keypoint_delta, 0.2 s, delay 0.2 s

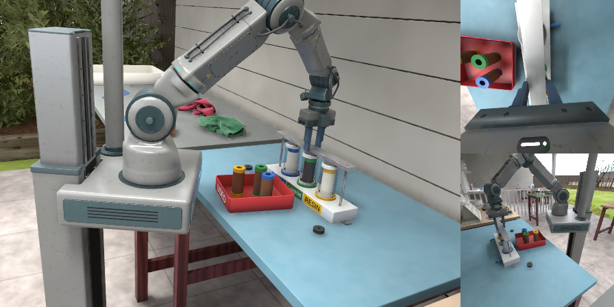R 294 385 1196, -1 100 0, 89 1 46, 34. Base. Camera 557, 3 34 94, 100 -7 0

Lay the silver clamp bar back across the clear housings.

R500509499507501504491501496
